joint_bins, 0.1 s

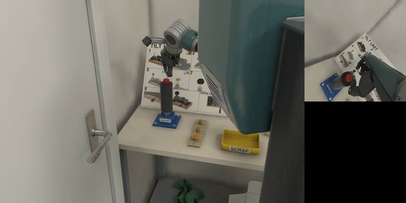R joints 47 0 -43 72 4 -77 42, 676 66 214, 6 0 -100, 100 0 6, 21, tips 17 22 106, 17 72 108, 6 44 74, -10 41 66, -21 39 60. Torso joints 842. Base. Camera -420 279 666, 88 -12 -46, -16 -99 -4

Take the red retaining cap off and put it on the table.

127 128 128 129 127 128 129 56 128 128 128 128 128 128 128 128 128 128 128 128 128 128 128 128 128 128 128
